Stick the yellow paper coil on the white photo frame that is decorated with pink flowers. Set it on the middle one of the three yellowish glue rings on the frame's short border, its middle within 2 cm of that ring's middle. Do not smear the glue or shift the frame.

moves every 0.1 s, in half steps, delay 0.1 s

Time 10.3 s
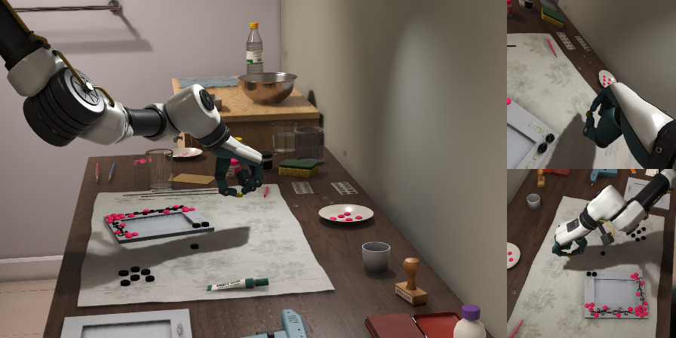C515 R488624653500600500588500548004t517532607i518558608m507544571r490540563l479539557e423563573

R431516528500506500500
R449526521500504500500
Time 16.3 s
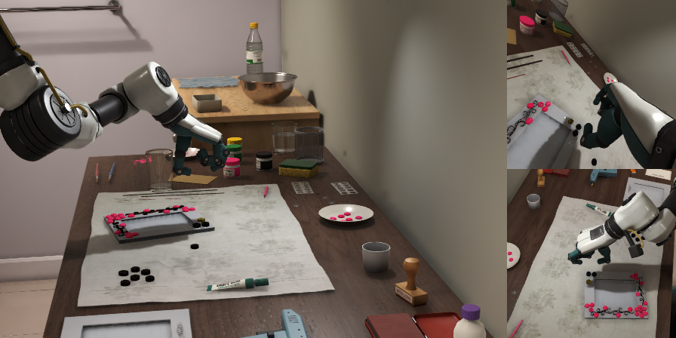C515 R471615659500600500590500543026t516519607i517575607m507544574r490540566l479539559e414568575

hold
hold
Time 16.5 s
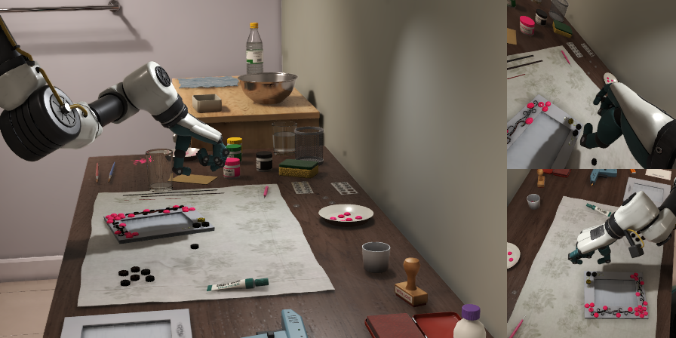C515 R471615659500600500590500543026t516519607i517575607m507544574r490540566l479539559e414568575

hold
hold
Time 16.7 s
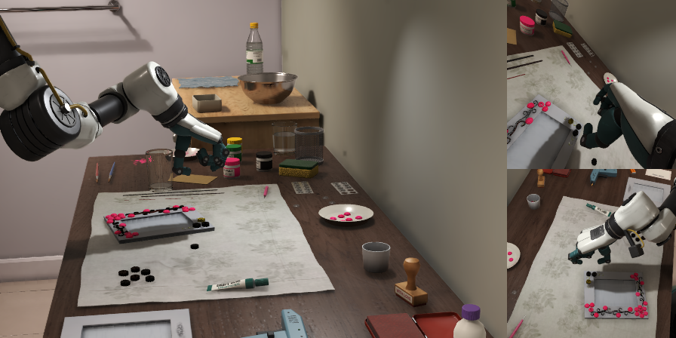C515 R471615659500600500590500543026t516519607i517575607m507544574r490540566l479539559e414568575

done
